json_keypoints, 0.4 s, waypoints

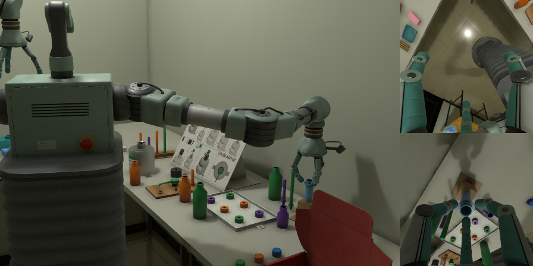R 22 -774 147, 0 0 -100, -50 87 0, 38, tips 0 -27 146, 24 13 146, -24 13 146. L 406 199 473, 0 0 -100, 0 -100 0, 142, tips 0 82 147, 71 -41 147, -71 -41 147. Base. Camera -1294 -147 687, 95 -18 -26, -19 -98 1
{"right": {"points": [22.3, -774.2, 267.2, 36.5, -799.5, 147.2, 7.4, -749.1, 147.2], "thumb": [0.0, -27.3, 146.5], "index": [23.5, 13.2, 146.5], "middle": [-23.5, 13.2, 146.5]}, "left": {"points": [406.2, 198.9, 593.1, 406.0, 117.9, 473.1, 405.9, 280.0, 473.1], "thumb": [0.0, 82.0, 146.6], "index": [71.1, -41.0, 146.5], "middle": [-71.1, -41.0, 146.5]}, "base": [0.0, 0.0, 0.000]}

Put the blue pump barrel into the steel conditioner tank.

{"right": {"points": [22.2, -774.6, 266.5, 34.1, -795.8, 146.5, 9.9, -753.9, 146.5], "thumb": [0.0, -22.3, 146.5], "index": [19.5, 11.2, 146.4], "middle": [-19.5, 11.2, 146.5]}, "left": {"points": [406.1, 200.1, 593.1, 406.0, 118.9, 473.1, 405.9, 281.0, 473.0]}, "base": [0.1, 0.0, 0.001]}
